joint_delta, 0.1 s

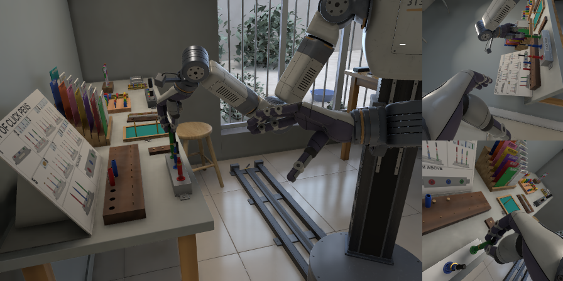R joints 13 23 42 104 -28 -110 53, 328 -646 129, 1 -1 -100, -38 -92 0, 4, tips 15 37 124, 24 56 125, 6 55 125, -10 43 56, -22 41 51. L joints 53 -6 -61 63 108 -32 -110, 563 -299 208, 48 -71 -52, 51 71 -49, 96, tips 15 12 123, 21 -106 124, 4 -106 125, -13 -107 122, -28 -104 102. Torso joints 716. Base. Camera 1085 -207 453, -85 -35 -39, -36 93 -4

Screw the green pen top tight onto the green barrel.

R658447549382255471617496t501509497i499495498m500496498r500499500l500500500 B500500500
